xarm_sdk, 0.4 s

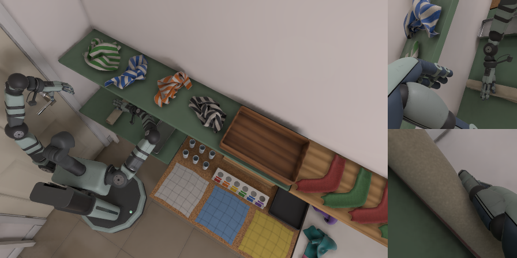R 565 -21 -3, 16 48 -86, 27 82 51, 25, tips 47 87 63, 22 121 81, 3 129 85, -14 120 84. L 347 103 462, 6 5 -100, -66 76 0, 81, tips 13 10 103, 18 -89 104, 3 -90 105, -11 -90 102. Base. Camera -144 -602 1431, 42 3 -91, 19 -98 6
right.set_servo_cartesian([564.8, -20.9, -3.2, 149.4, 0.1, 161.7])
right.set_gripper_position(266)
right.move_thumb(46.6, 87.1, 62.9)
right.move_index(22.4, 120.8, 81.4)
right.move_middle(3.5, 129.0, 85.3)
right.move_ring(-14.4, 119.9, 84.3)
left.set_servo_cartesian([346.8, 103.3, 462.1, -179.8, 4.5, -139.0])
left.set_gripper_position(850)
left.move_thumb(12.6, 10.3, 103.3)
left.move_index(17.7, -89.0, 104.3)
left.move_middle(3.4, -89.5, 105.3)
left.move_ring(-10.5, -90.1, 102.1)
base.move(0.0, 0.0, 0.0)

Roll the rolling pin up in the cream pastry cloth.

right.set_servo_cartesian([572.5, 0.5, -4.9, 149.7, 0.2, 161.6])
right.set_gripper_position(274)
right.move_thumb(45.6, 86.3, 64.7)
right.move_index(22.3, 120.4, 81.9)
right.move_middle(3.9, 128.3, 86.0)
right.move_ring(-14.5, 122.1, 81.2)
left.set_servo_cartesian([347.3, 103.3, 462.0, -179.8, 4.4, -139.0])
base.move(0.0, -0.2, 0.0)
